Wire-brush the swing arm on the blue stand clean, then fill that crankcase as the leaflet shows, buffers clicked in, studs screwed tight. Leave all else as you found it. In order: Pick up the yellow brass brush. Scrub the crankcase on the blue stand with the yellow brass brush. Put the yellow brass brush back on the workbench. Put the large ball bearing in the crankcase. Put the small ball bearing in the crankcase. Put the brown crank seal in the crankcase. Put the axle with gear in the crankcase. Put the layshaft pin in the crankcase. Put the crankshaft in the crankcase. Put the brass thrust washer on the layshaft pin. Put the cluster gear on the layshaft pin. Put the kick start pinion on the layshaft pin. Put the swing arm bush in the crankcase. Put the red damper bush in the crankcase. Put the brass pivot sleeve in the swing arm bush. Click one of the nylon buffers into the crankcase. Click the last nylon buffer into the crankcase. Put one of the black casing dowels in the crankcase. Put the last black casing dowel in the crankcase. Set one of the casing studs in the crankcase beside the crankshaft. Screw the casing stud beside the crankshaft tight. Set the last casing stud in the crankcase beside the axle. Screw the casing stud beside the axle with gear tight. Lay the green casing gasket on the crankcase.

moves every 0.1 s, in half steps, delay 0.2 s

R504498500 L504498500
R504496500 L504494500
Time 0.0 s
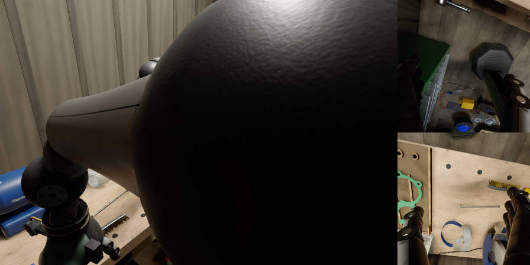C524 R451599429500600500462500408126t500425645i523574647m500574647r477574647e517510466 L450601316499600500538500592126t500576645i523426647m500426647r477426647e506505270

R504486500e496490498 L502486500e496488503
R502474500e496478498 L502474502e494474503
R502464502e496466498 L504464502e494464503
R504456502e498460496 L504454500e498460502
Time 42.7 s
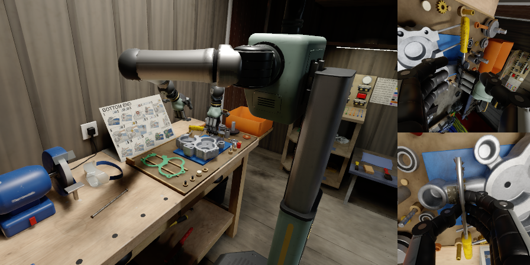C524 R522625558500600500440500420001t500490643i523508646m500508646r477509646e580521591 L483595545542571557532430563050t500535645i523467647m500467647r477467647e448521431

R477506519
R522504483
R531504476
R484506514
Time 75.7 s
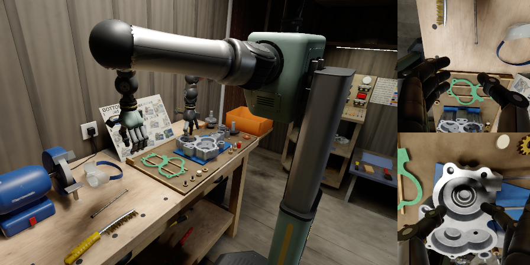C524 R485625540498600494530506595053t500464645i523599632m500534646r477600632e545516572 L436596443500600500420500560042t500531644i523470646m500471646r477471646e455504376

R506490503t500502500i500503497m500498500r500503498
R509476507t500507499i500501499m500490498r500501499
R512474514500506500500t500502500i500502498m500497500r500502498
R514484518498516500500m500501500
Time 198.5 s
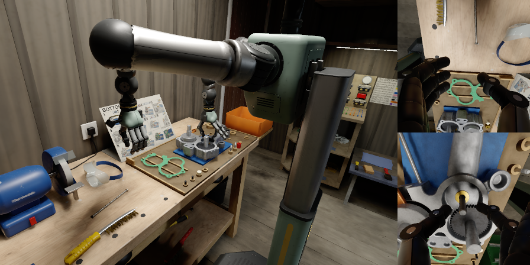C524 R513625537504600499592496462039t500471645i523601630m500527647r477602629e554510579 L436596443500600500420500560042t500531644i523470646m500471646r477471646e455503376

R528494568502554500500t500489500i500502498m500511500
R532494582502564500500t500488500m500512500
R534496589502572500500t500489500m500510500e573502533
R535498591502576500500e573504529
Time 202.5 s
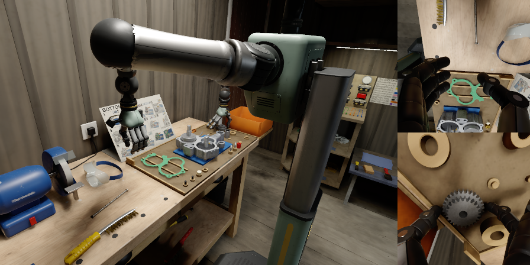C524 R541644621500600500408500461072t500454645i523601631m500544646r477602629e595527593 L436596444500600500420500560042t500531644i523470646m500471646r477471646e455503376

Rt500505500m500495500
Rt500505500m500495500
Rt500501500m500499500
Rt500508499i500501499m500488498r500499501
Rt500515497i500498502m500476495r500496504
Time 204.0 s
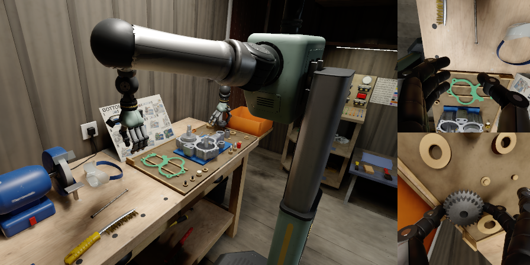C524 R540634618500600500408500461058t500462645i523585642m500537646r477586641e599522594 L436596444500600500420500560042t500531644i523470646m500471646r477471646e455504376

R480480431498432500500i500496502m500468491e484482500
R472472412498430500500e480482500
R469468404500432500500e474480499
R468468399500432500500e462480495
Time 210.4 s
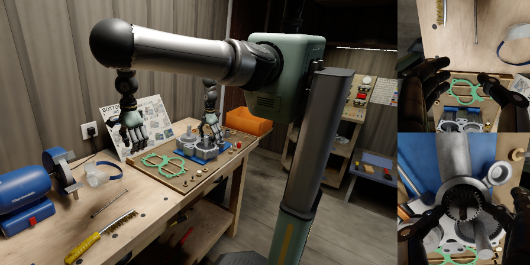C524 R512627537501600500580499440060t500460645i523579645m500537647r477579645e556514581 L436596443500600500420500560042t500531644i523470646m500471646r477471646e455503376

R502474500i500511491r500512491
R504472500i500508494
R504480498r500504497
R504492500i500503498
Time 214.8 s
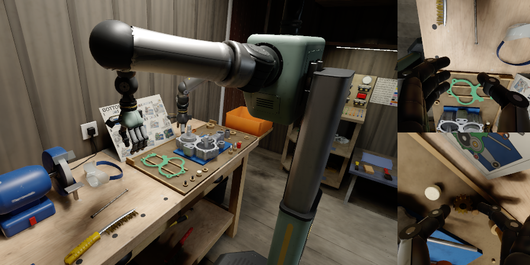C524 R474645577500600500486500599042t500470645i523603629m500529647r477603629e535528561 L436596443500600500420500560042t500531644i523470646m500471646r477471646e455504376

hold
hold
hold
hold
hold
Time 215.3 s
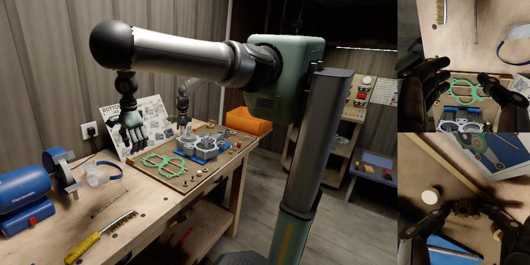C524 R474647576500600500486500599042t500470645i523603629m500529647r477603629e535529560 L436596443500600500420500560042t500531644i523470646m500471646r477471646e455504376

R506498501
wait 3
Rt500503500m500497500
Rt500505500m500495500
hold
Rt500505500m500495500
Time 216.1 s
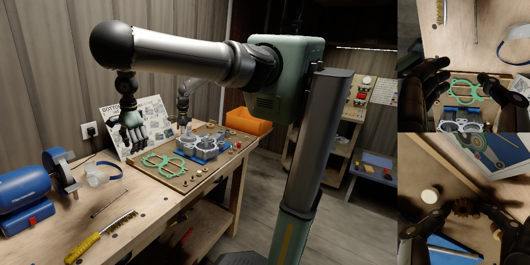C524 R474647576500600500486500599038t500471645i523603629m500527647r477603629e535529560 L436596443500600500420500560042t500531644i523470646m500471646r477471646e455504376

Rt500505500m500495500
Rt500505500m500495500
Rt500502500m500495500
Rt500502499i500499501m500496499r500499501
Rt500506498i500495504m500490497r500496504
R504498500t500510497i500494505m500484494r500494505
R504492500t500511497i500494505r500494505
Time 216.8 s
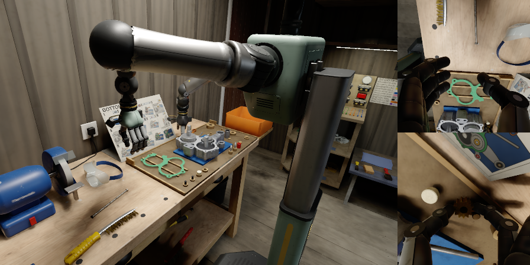C524 R474647576500600500486500599028t500476645i523603629m500522647r477603629e535529560 L436596443500600500420500560042t500531644i523470646m500471646r477471646e455504376

R504480500t500512496i500494505m500484494r500494505
R504466498i500494505r500494505
R506458497i500493505r500493505
R511442491t500511497i500493504r500494504
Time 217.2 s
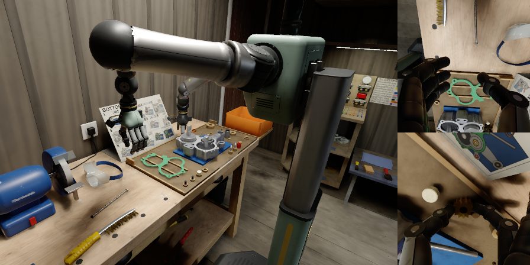C524 R474644577500600500486500599026t500477645i523596635m500520646r477596635e536526562 L436596443500600500420500560042t500531644i523470646m500471646r477471646e455504376

R522426485i500494504
R532418472500512500500i500493504r500495503
R543426459500536498500i500493504r500495503
R555436448500550498500i500495503r500495503
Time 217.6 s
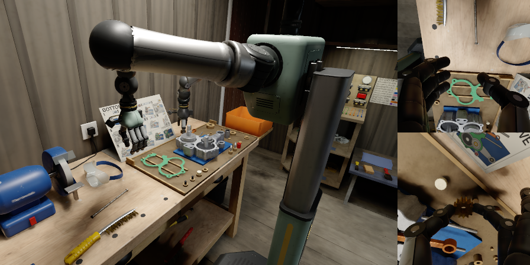C524 R476633575500600500486500599026t500477645i523588640m500520646r477589639e539516566 L436596443500600500420500560042t500531644i523470646m500471646r477471646e455504376

R562442441498554500500i500496502r500496502
R566450435498552500500
R571458430498552500500
R573468428500554500500i500498500r500497501
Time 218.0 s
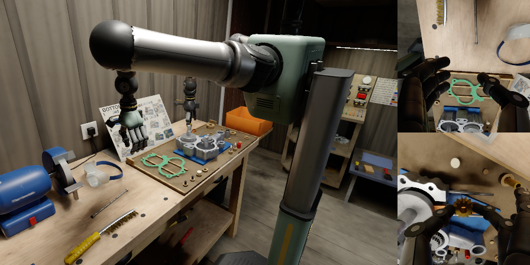C524 R486618564500600501518500598026t500477645i523582644m500520646r477584642e549505575 L436596443500600500420500560042t500531644i523470646m500471646r477471646e455504376

R576480425500558498500
R571490430498556498500i500498501r500497501
R562496441498550500500r500497501
R548502453500540500500
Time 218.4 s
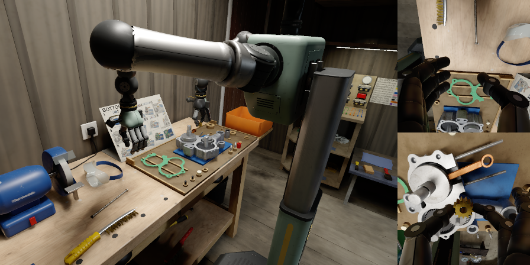C524 R501611549499600501556500583026t500477645i523579644m500520646r477581644e558502580 L436596443500600500420500560042t500531644i523470646m500471646r477471646e455504376

R534512468500524498500
R523522481498512498500
R513528492
R506522499
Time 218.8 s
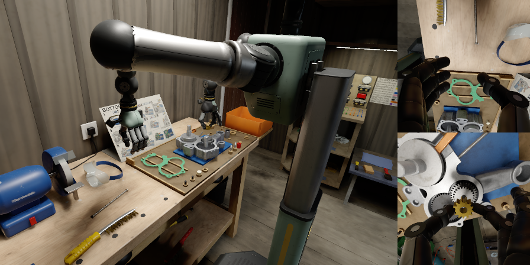C524 R511612539500600501578500563026t500477645i523578645m500520646r477578645e560505582 L436596443500600500420500560042t500531644i523470646m500471646r477471646e455504376

R504510500
hold
hold
hold
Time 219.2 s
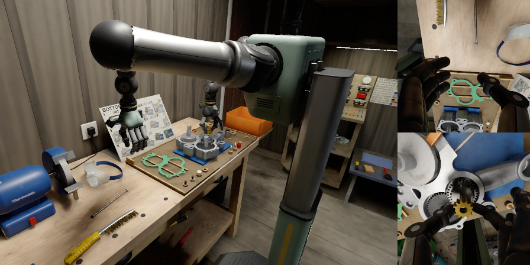C524 R513617537500600500579500562026t500477645i523578645m500520646r477578645e559509582 L436596443500600500420500560042t500531644i523470646m500471646r477471646e455504376

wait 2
R500500500
hold
R504498498
hold
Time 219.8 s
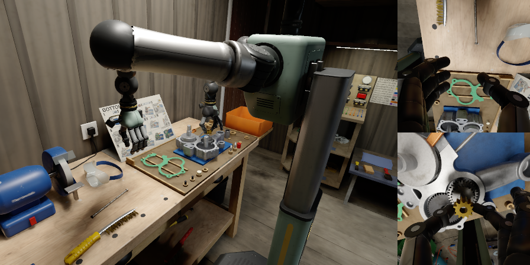C524 R512617537500600500579500562026t500477645i523578645m500520646r477578645e559509582 L436596443500600500420500560042t500531644i523470646m500471646r477471646e455504376

hold
R502500500
R502504500
R502508498
R502508498
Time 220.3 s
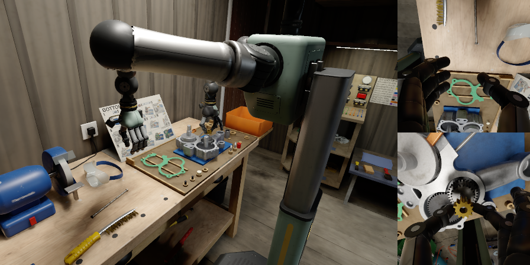C524 R513617537500600500579500562026t500477645i523578645m500520646r477578645e559509582 L436596443500600500420500560042t500531644i523470646m500471646r477471646e455504376

R502508500
R504508500
R504508500
R504508500
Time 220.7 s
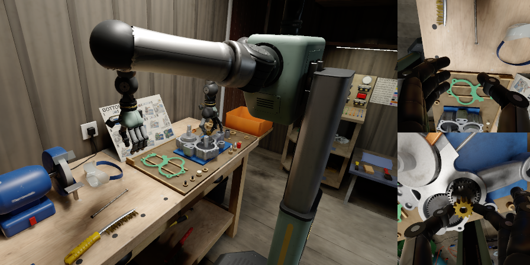C524 R512619537500600500579500562026t500477645i523578645m500520646r477578645e558510582 L436596443500600500420500560042t500531644i523470646m500471646r477471646e455504376

R504510500
R502510500
R502508500e494500497
R504508500
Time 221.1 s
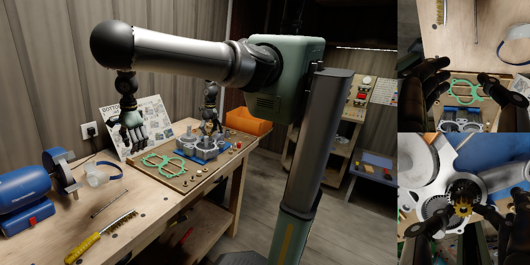C524 R512621537500600500579500562026t500477645i523578645m500520646r477578645e558511582 L436596443500600500420500560042t500531644i523470646m500471646r477471646e455504376

R504510500
R504510498
R504506500
hold
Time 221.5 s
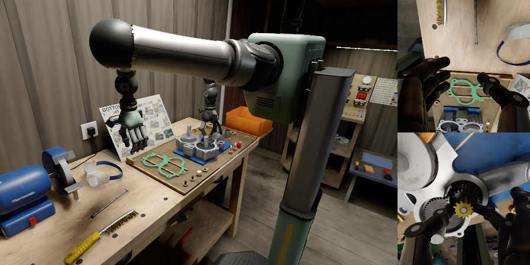C524 R512624537500600500579500562026t500477645i523578645m500520646r477578645e557513581 L436596443500600500420500560042t500531644i523470646m500471646r477471646e455503376

hold
R502500500t500508497m500488496
Rt500503499m500496499
Rt500499500m500501500
hold
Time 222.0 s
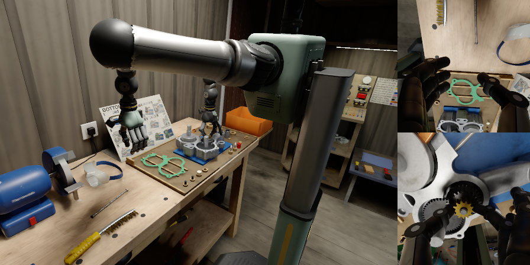C524 R512624537500600500579500562028t500477645i523578645m500522647r477578645e557513581 L436596443500600500420500560042t500531644i523470646m500471646r477471646e455503376

R504500500t500499500
Rt500499500m500501500
Rt500497500m500502500
Rt500492500i500508496m500507500r500508496
Rt500492500i500514492m500507500r500514493
Rt500495500i500515491r500514492
Ri500513491r500513491
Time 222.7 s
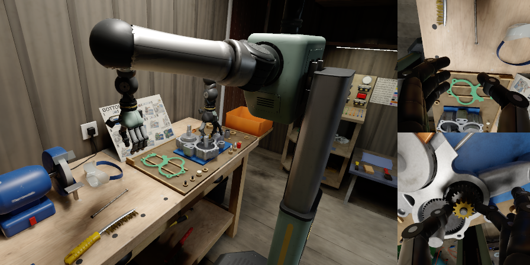C524 R512624537500600500579500562037t500472645i523581644m500526647r477581643e557513581 L436596443500600500420500560042t500531644i523470646m500471646r477471646e455503376

Ri500512491r500512491
R502496500i500509493
R502484500i500506495
R502472500r500503497
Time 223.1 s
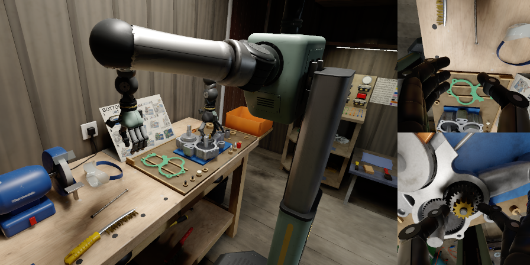C524 R512624537500600500579500562044t500468645i523598633m500530647r477598633e557513581 L436596443500600500420500560042t500531644i523470646m500471646r477471646e455503376

R504468500
R504472498i500501499
R504484500
hold
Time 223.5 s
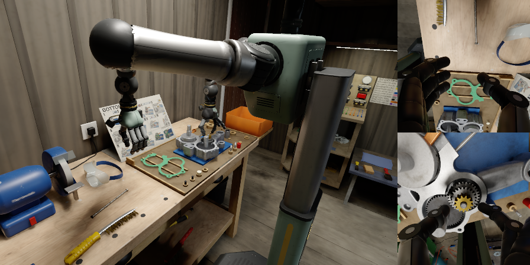C524 R512619537500600500579500562044t500468645i523602630m500530647r477602629e558510582 L436596443500600500420500560042t500531644i523470646m500471646r477471646e455503376

hold
hold
R505486505t500496500m500503500
R512474514m500504500
R526482533
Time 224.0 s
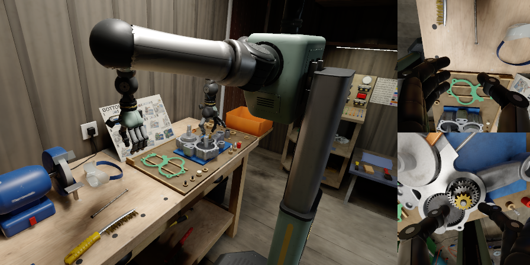C524 R513617537500600500579500562045t500468645i523602629m500531647r477602629e559508582 L436596443500600500420500560042t500531644i523470646m500471646r477471646e455503376

R541498557
R554510573
R559514582e577500529
R560516586
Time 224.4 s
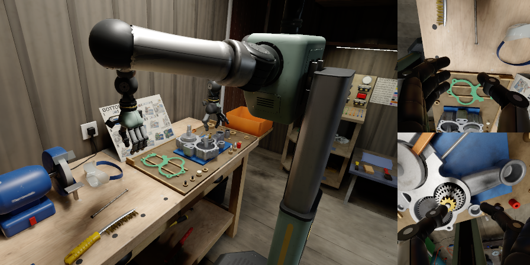C524 R519615546500600500579500562051t500465645i523602629m500534647r477602629e567507586 L436596443500600501420500560042t500531644i523470646m500471646r477471646e455503376

R558516584e586516524
R559516582e590528521
R560516584
R558516584e580524508
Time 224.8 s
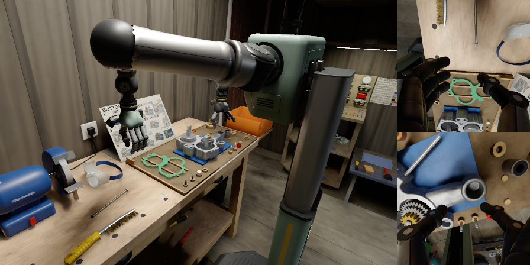C524 R531619565500600500579500562051t500465645i523602629m500534647r477602629e586508592 L436596444500600500420500560042t500531644i523470646m500471646r477471646e455504376

R557516581e578524505
R550518571
R541522559
R524526535
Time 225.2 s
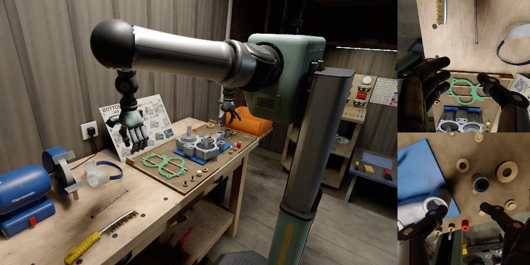C524 R543623583500600500579500562051t500465645i523602629m500534647r477602629e605514594 L436595444500600500420500560042t500531644i523470646m500471646r477471646e455504376

R510524513
R504516500
hold
hold
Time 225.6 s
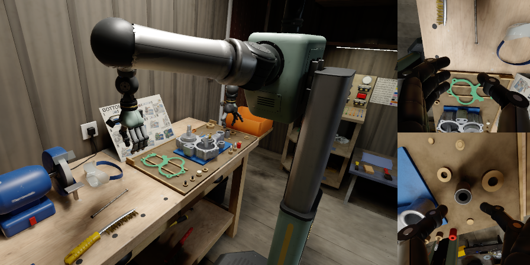C524 R548628590501600500579500562051t500465645i523602629m500534647r477602629e610516594 L436596444500600500420500560042t500531644i523470646m500471646r477471646e455503376

hold
R500510502
R499522506
R500528504
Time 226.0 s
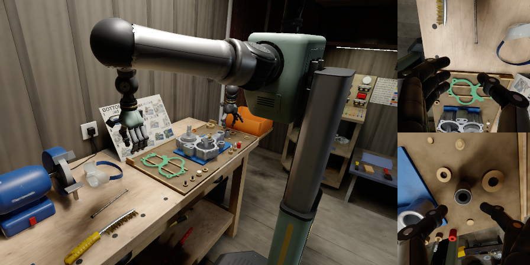C524 R548629590501600500579499562051t500465645i523602629m500534647r477602629e609517594 L436596444500600500420500560042t500531644i523470646m500471646r477471646e455503376

R500528502
R502526500
R502520498
R502510498
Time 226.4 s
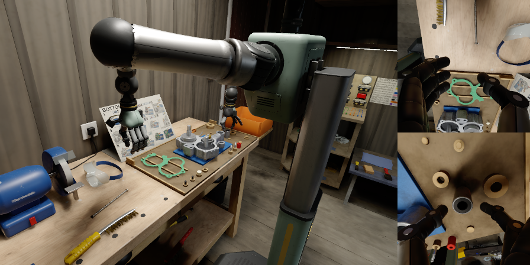C524 R547635591501600500579499562051t500465645i523602629m500534647r477602629e608519594 L436596444500600500420500560042t500531644i523470646m500471646r477471646e455503376

hold
R500498498
hold
hold
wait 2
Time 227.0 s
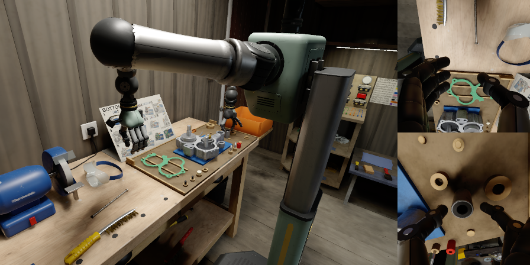C524 R547637591501600500579499562051t500465645i523602629m500534647r477602629e607520594 L436596444500600500420500560042t500531644i523470646m500471646r477471646e455503376

hold
R500498498
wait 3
Rt500503500m500496500
Rt500505500m500495500
Rm500495500
Rt500505500m500495500
Rt500505500m500495500
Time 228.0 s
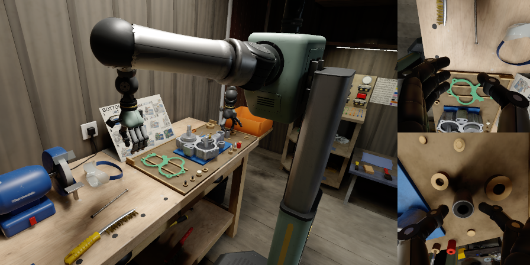C524 R547637591501600500579499562044t500468645i523602629m500530647r477602629e606520594 L436596444500600500420500560042t500531644i523470646m500471646r477471646e455503376

Rt500505500m500495500
Rt500505500m500495500
Rt500505500m500495500
Rt500499500m500495500
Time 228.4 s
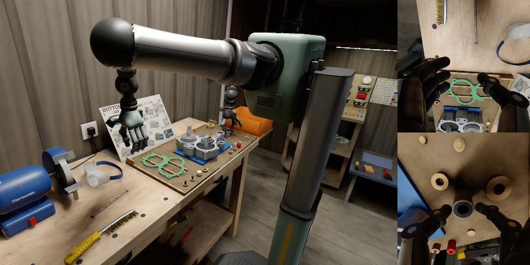C524 R547637591501600500579499562034t500473645i523602629m500525647r477602629e606520594 L436596444500600500420500560042t500531644i523470646m500471646r477471646e455503376

Rt500504499i500499501m500493498r500500501
Rt500512496i500496504m500483494r500498502
Rt500520493i500494505m500474488r500494505
R502494498t500520493i500494505m500473488r500494505
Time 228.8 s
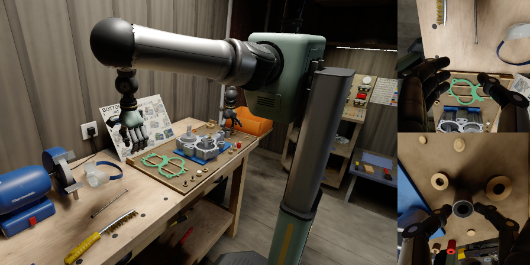C524 R547637591501600500579499562032t500473645i523602629m500523647r477603629e606520594 L436596444500600500420500560042t500531644i523470646m500471646r477471646e455503376

R502482498t500520493i500494505m500472488r500494505
R500468498i500494505r500494505
R500458496i500493505r500493505
R497446490r500493505
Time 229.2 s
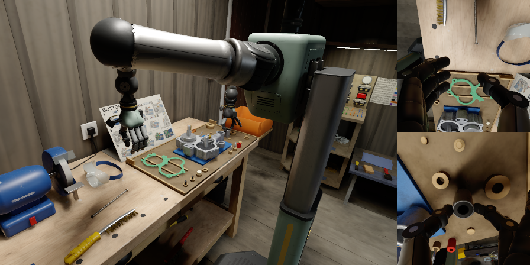C524 R547635591500600500579500562029t500475645i523596635m500522646r477596634e607520594 L436596444500600500420500560042t500531644i523470646m500471646r477471646e455503376

R489432476r500493504
R477426459i500496503r500493504e486468500
R465436439i500495503r500493504e466470502
R458448428i500496502r500493504e446478499
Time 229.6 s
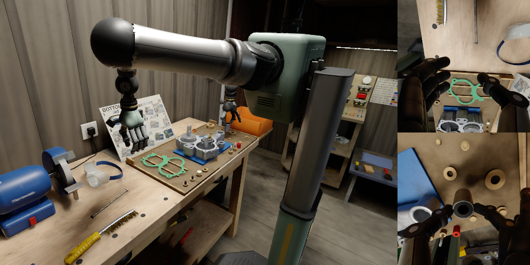C524 R545623587500600500579500562029t500475645i523589640m500522646r477588640e610515594 L436596444500600500420500560042t500531644i523470646m500471646r477471646e455503376

R458462428i500499500r500494503e442484499
R465478439i500499500e444488497
R473494454i500497502r500497501
R485510472
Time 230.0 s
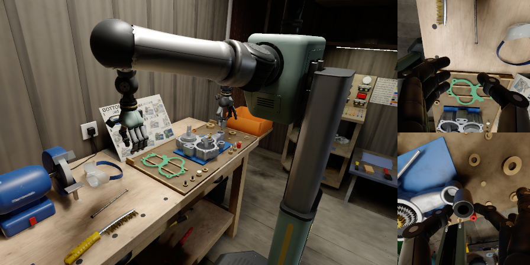C524 R536613573500600501579499562029t500475645i523585642m500522646r477580644e601510594 L436596443500600500420500560042t500531644i523470646m500471646r477471646e455504376

R496522485i500496502r500498501
R502520496i500499500
R502510500
Ri500499500
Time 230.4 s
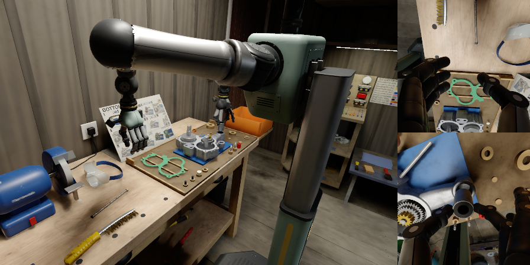C524 R533616567501600500579499562029t500475645i523581644m500522646r477578645e593511594 L436596443500600500420500560042t500531644i523470646m500471646r477471646e455503376

R502498498
Ri500497501
R502500500
R502504502498500498500
R502506504
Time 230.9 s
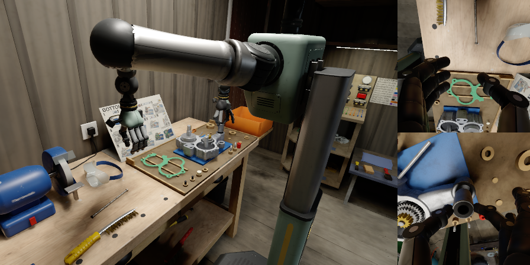C524 R533616568500600500579500562029t500475645i523580644m500522646r477577645e593512594 L436596444500600500420500560042t500531644i523470646m500471646r477471646e455503376

R500506504
R500506502
R502508500
R502508500
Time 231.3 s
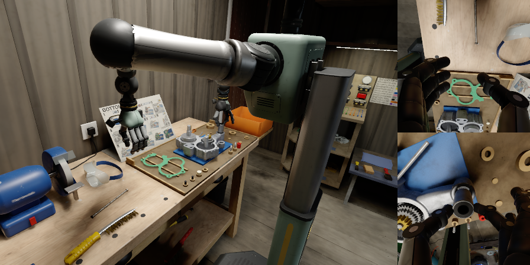C524 R533618568502600499579499562029t500475645i523578645m500522646r477577645e592512594 L436596444500600500420500560042t500531644i523470646m500471646r477471646e455503376

R502508498
R504508498
R504510498
R502510500
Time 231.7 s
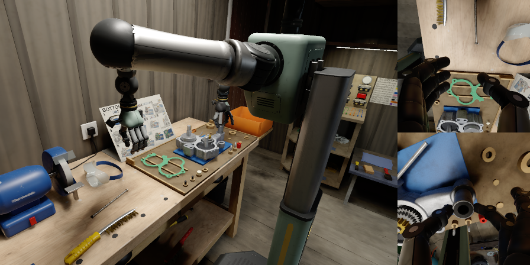C524 R532620568502600499579499562029t500475645i523578645m500522646r477577645e592514594 L436596444500600500420500560042t500531644i523470646m500471646r477471646e455503376

R500510500
R502508500
R504508498
R504510498
